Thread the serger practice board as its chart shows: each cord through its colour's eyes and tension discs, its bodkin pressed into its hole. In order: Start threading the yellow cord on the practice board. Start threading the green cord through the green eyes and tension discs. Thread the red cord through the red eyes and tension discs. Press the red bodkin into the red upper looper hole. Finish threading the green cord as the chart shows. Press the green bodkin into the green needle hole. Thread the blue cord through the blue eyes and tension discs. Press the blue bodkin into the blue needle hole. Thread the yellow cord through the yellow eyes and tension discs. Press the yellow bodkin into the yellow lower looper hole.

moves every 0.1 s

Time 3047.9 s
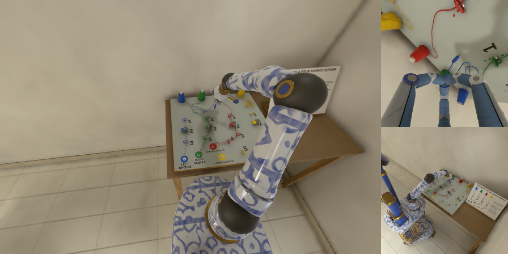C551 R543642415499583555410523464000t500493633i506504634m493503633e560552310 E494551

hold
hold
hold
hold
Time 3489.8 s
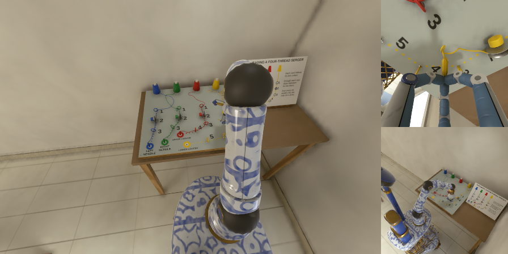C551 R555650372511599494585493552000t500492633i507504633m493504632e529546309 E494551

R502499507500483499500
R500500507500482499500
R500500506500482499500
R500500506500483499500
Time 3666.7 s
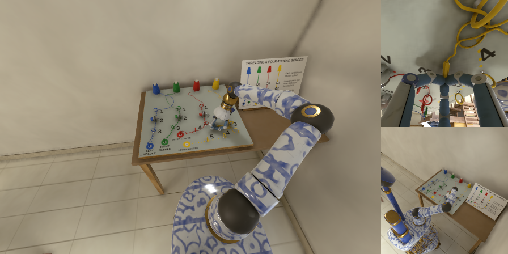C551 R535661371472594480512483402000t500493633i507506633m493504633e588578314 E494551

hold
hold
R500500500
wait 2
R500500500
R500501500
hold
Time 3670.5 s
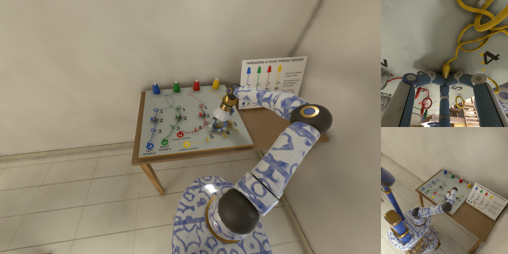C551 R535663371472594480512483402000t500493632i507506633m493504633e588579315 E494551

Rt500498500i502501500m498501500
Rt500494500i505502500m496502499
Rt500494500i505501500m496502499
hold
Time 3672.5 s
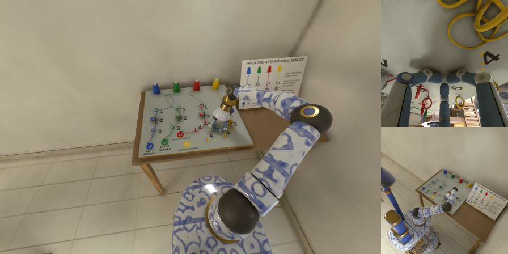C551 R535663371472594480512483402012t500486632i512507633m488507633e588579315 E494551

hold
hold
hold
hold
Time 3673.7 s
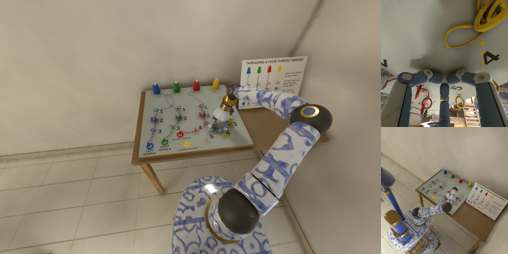C551 R535663371472594480512483402009t500487632i510506631m489506631e588579315 E494551

Rt500500501i501500501m499500501
Rt500500501i500500501m500500501
Rt500501500i499499500m501499500
Rt500501500i500500501m500500501
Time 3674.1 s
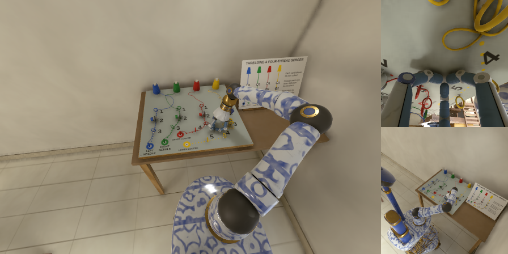C551 R535663371472594480512483402008t500488632i510506632m490506632e588579315 E494551

hold
hold
hold
hold
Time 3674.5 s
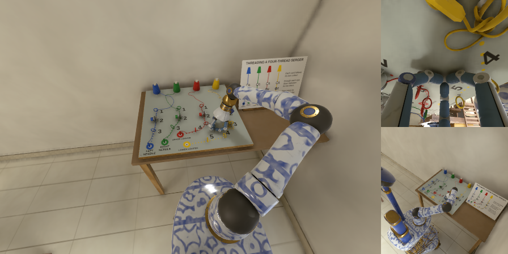C551 R535663371472594480512483402008t500488632i510506633m489506633e588579315 E494551

hold
hold
hold
hold
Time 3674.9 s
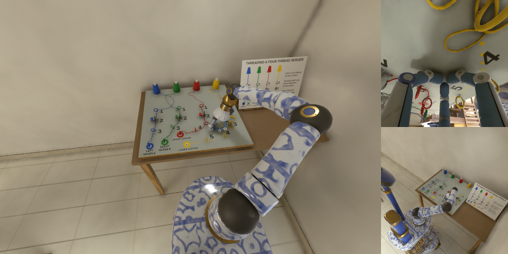C551 R535663371472594480512483402008t500488632i510506633m489506633e588579315 E494551

Rt500499500
Rt500494500i505503500m495503500
hold
Rt500495500
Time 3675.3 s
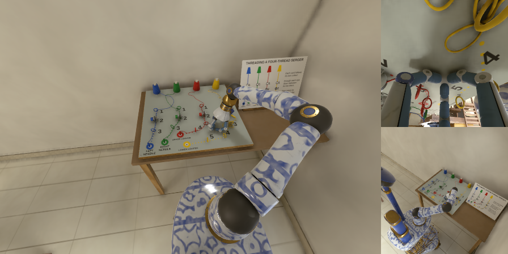C551 R535663371472594480512483402015t500484632i513508632m486508633e588579315 E494551

hold
Ri502501500
Ri502501501
R500496500
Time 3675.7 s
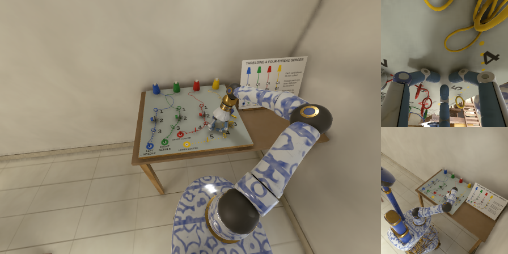C551 R535663371472594480512483402020t500482632i515509632m485509633e588579315 E494551

R500490500
R499486499503500496500
R499486499506500492500i499500500
R498486499508500489500e489476491
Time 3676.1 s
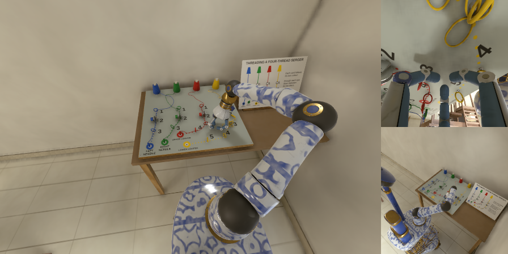C551 R535658371478596485511487402021t500482632i516509633m485509633e586573313 E494551

R498486499509500488500
R498487499509500488500
R498488498508500488500
R499491499506500491500
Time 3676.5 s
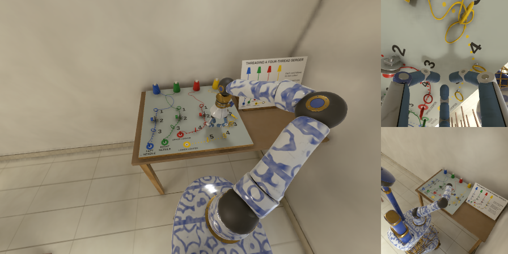C551 R535653371496600497510498401020t500482632i515509633m485509633e579562309 E494551

R500496500503500496500
hold
R500500500
hold
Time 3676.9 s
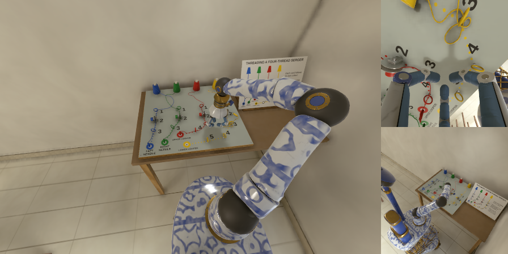C551 R535652371500600500510500400020t500482632i515509633m485509633e577560308 E494551

hold
hold
hold
hold
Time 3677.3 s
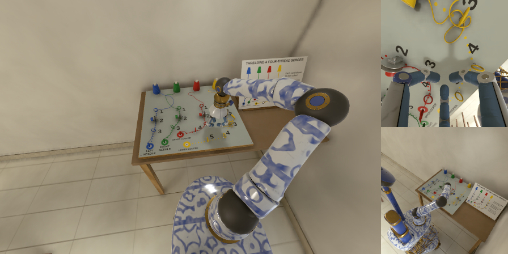C551 R535652371499600500510500400020t500482632i515509633m485509633e577560308 E494551

hold
hold
hold
hold
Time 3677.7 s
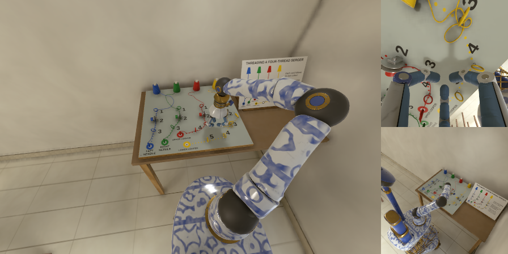C551 R535652371499600500510500400020t500482632i515509633m485509633e577560308 E494551

hold
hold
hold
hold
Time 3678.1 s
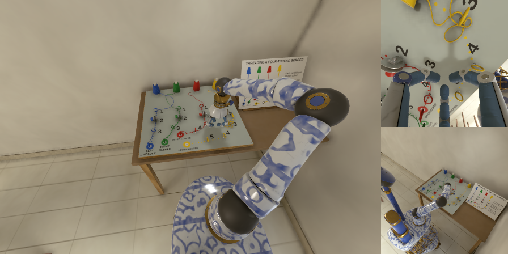C551 R535652371499600500510500400020t500482632i515509633m485509633e577560308 E494551

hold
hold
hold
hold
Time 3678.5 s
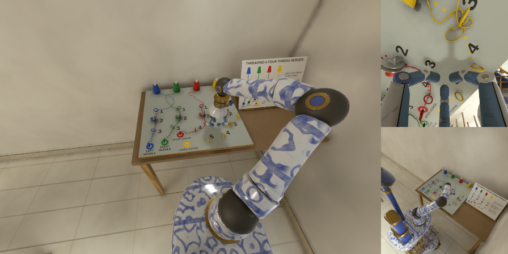C551 R535652371499600500510500400020t500482632i515509633m485509633e577560308 E494551

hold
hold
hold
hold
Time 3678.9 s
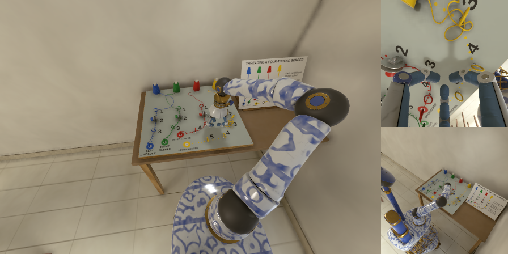C551 R535652371499600500510500400020t500482632i515509633m485509633e577560308 E494551

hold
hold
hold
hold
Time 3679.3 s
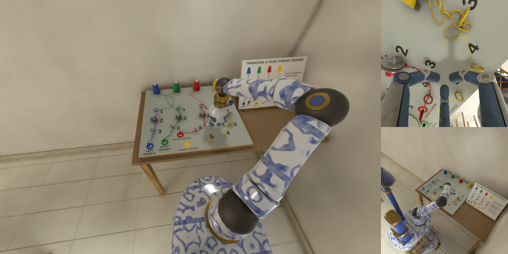C551 R535652371499600500510500400020t500482632i515509633m485509633e577560308 E494551

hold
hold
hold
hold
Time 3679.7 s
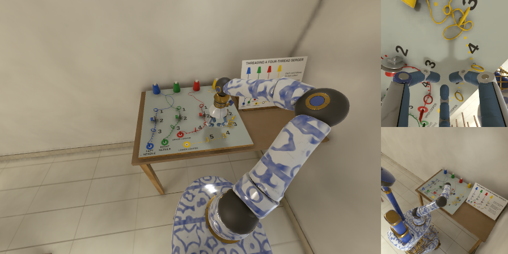C551 R535652371499600500510500400020t500482632i515509633m485509633e577560308 E494551

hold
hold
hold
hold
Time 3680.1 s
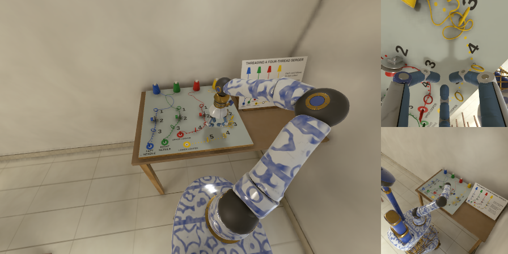C551 R535652371499600500510500400020t500482632i515509633m485509633e577560308 E494551

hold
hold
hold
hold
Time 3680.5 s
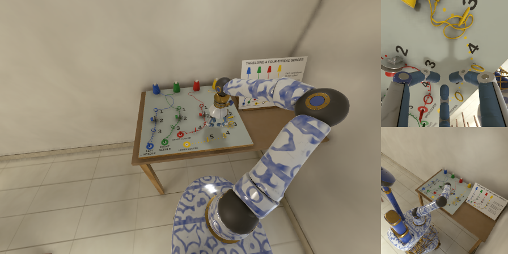C551 R535652371499600500510500400020t500482632i515509633m485509633e577560308 E494551

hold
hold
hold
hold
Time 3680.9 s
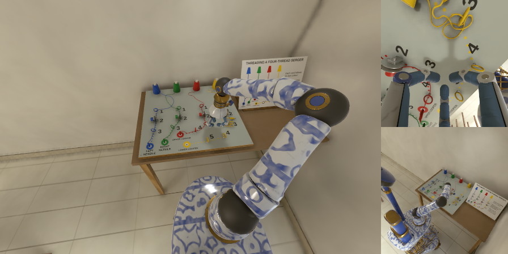C551 R535652371499600500510500400020t500482632i515509633m485509633e577560308 E494551

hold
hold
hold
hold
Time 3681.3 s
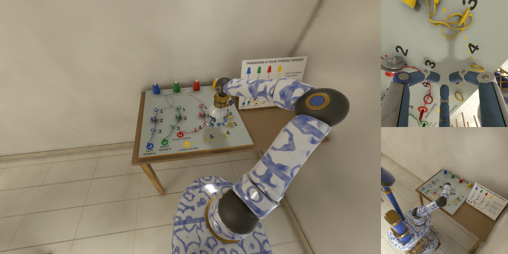C551 R535652371499600500510500400020t500482632i515509633m485509633e577560308 E494551

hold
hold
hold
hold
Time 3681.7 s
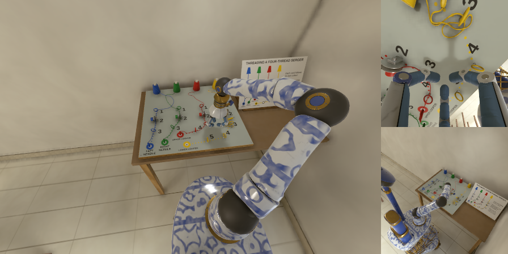C551 R535652371499600500510500400020t500482632i515509633m485509633e577560308 E494551

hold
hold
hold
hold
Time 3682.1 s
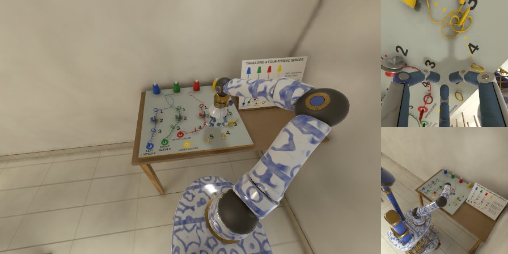C551 R535652371499600500510500400020t500482632i515509633m485509633e577560308 E494551

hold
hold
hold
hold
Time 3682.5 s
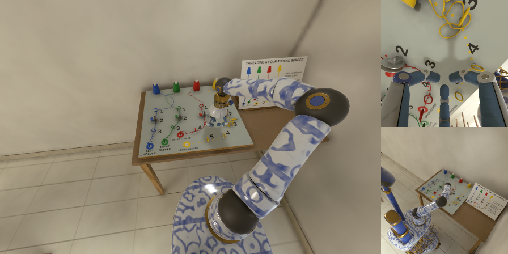C551 R535652371499600500510500400020t500482632i515509633m485509633e577560308 E494551

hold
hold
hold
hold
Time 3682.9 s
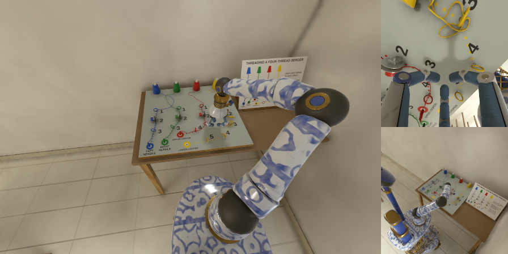C551 R535652371499600500510500400020t500482632i515509633m485509633e577560308 E494551

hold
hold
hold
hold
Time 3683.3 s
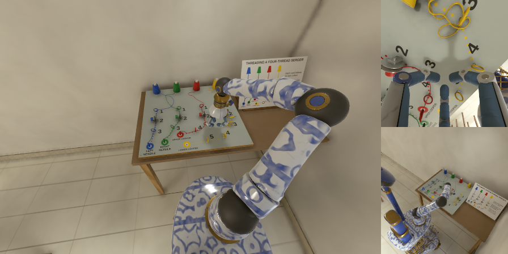C551 R535652371499600500510500400020t500482632i515509633m485509633e577560308 E494551

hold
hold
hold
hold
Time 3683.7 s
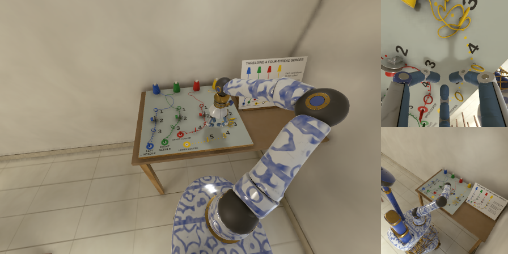C551 R535652371499600500510500400020t500482632i515509633m485509633e577560308 E494551

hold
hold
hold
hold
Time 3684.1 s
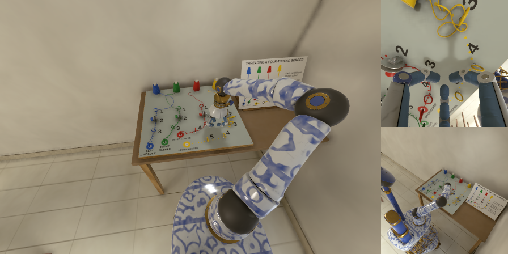C551 R535652371499600500510500400020t500482632i515509633m485509633e577560308 E494551

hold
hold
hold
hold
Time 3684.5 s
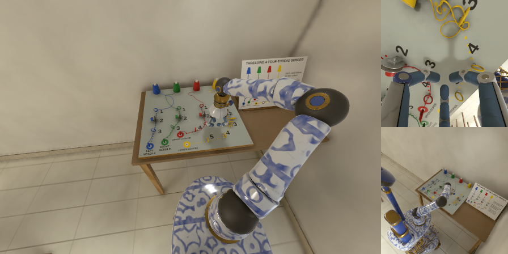C551 R535652371499600500510500400020t500482632i515509633m485509633e577560308 E494551

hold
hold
R504497502500507500500t500501500i499499500m501500500
R508495505500515500500
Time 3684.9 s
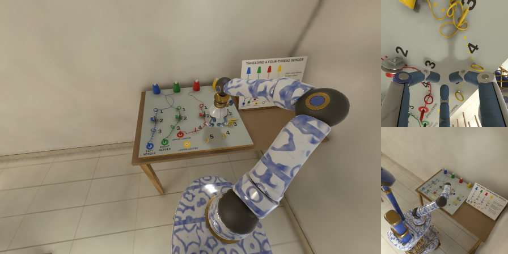C551 R535652371499600500506500400020t500482632i515509633m485509633e577560307 E494551

R510494506500518500500
R511495506500518500500
R510495506500518500500
R510495506500519500500
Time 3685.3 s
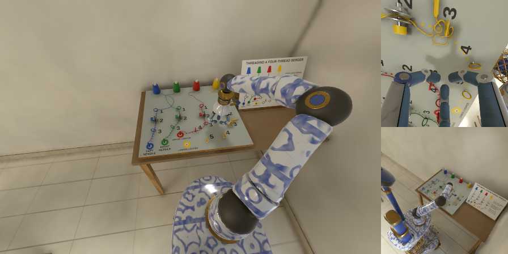C551 R540649374499600500478500402018t500483632i514508633m485509633e576558306 E494551

R510495506500518499500
R510496507500518499500
R509497506499518500500
R510497506500518500500
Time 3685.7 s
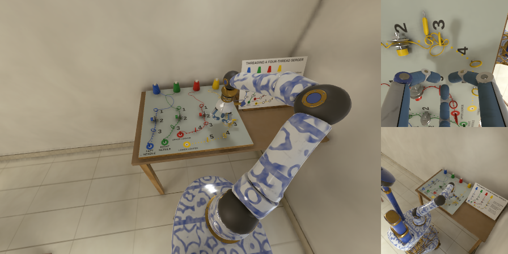C551 R544648377500600500452500412018t500483632i514508633m485509633e574557306 E494551

R510497506500518500500
R510498507500518500500
R510499507500518500500e500502502
R510499507500518500500
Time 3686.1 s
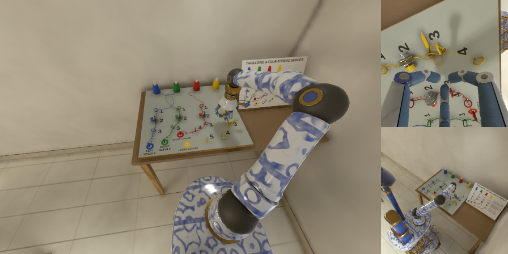C551 R549647379500600500429500429018t500483632i514508633m485509633e573557307 E494551

R510499507500518500500
R509500507500518500500
R509500506500518500500
R510501507500518500500
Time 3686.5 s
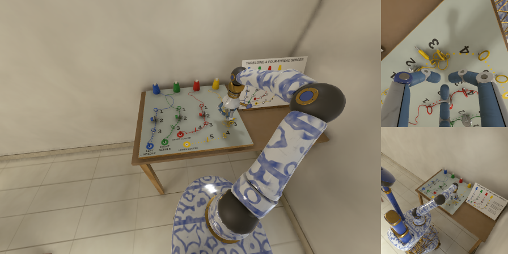C551 R553647382500600500413500451018t500483632i514508633m485509633e572557308 E494551

R510501507500518500500
R510501507500518500500
R510502506500518500500
R509502506500518500500
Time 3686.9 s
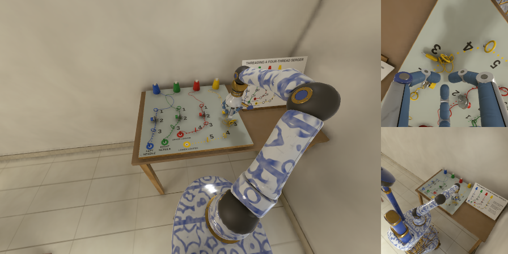C551 R557647385500600500403500477018t500483632i514508633m485509633e571558310 E494551

R509502506500518500500
R510503506500518500500
R509503506500518500500
R509503506500518499500
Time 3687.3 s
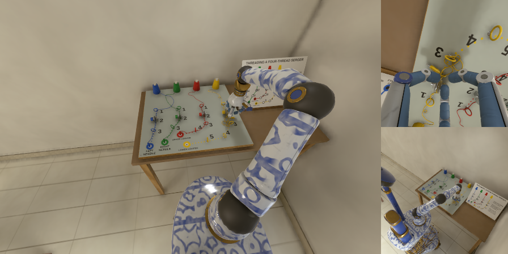C551 R561648388499600500400499505018t500483632i514508633m485509633e571559312 E494551

R510503505500518499500
R509503506500518500500e502505504
R509503506500518500500
R509503505500517500500
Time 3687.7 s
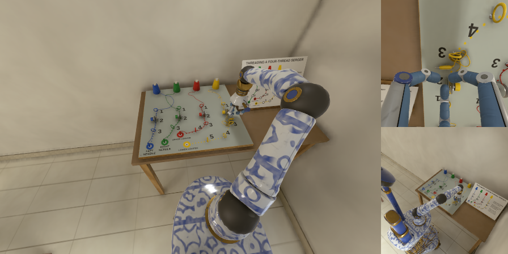C551 R565650391500600500405500532018t500483632i514508633m485509633e571561314 E494551

R505502503500510500500
hold
hold
hold
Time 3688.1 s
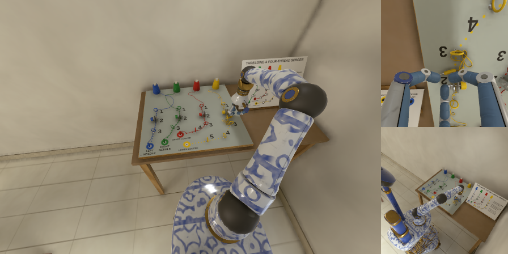C551 R567650391500600500409500541018t500483632i514508633m485509633e571562315 E494551

hold
hold
hold
hold
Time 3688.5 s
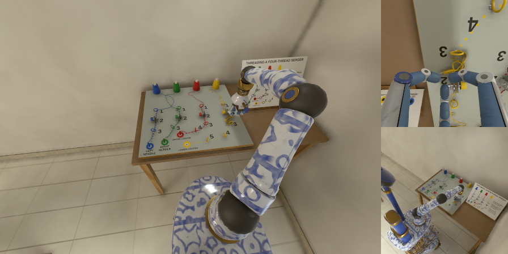C551 R567650391500600500409500541018t500483632i514508633m485509633e571561315 E494551

hold
R499505500500508500500
R497509501500515500500
R495511501500517500500
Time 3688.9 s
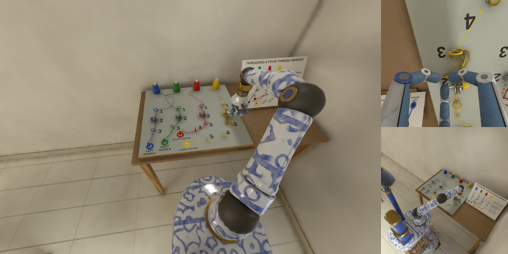C551 R566653392500600500414500551018t500483632i514508633m485509633e570562316 E494551

R496511500500517500500
R496511501500517500500
R496511501500517500500
R496511501500517500500
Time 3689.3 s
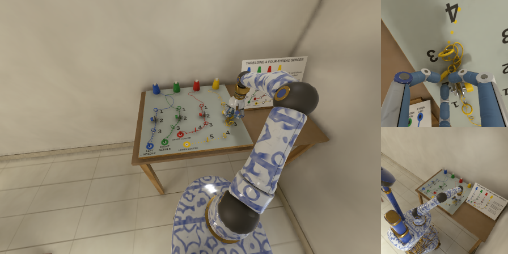C551 R564658392500600500430500571018t500483632i514508633m485509633e568562318 E494551

R496510500500516500500
R498506500501510500500
hold
R500500500500500500500
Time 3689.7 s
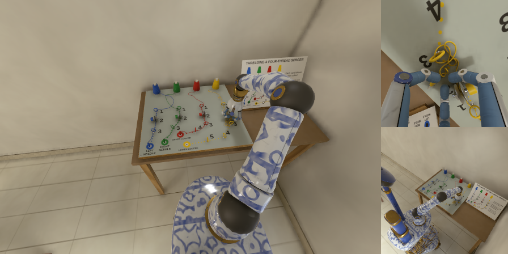C551 R563660392500600500442500581018t500483632i514508633m485509633e566562319 E494551

hold
hold
hold
hold
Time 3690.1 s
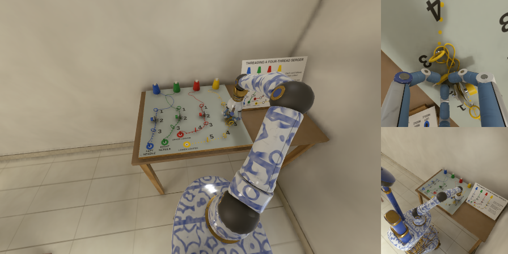C551 R563661392500600500442500581018t500483632i514508633m485509633e566563319 E494551

hold
R500500500
R500505500
R500510500
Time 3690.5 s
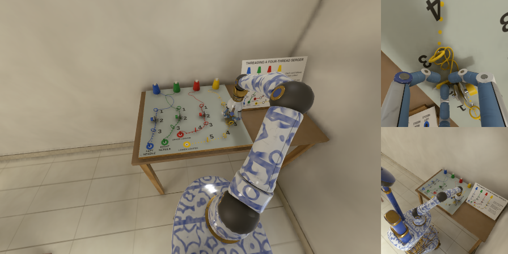C551 R563661392500600500441500581018t500483632i514508633m485509633e566563319 E494551

R500508500
hold
Rm498501503
hold
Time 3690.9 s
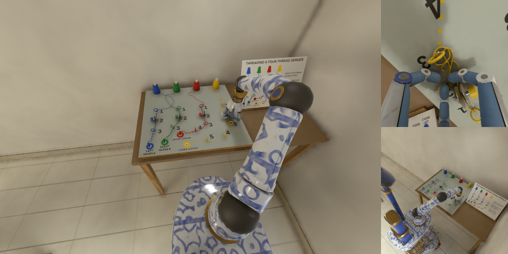C551 R563662392500600501442500581016t500483632i514508633m487507629e566563320 E494551

Rm497502504
Rm497503504
Rm496503505
Rm496504505
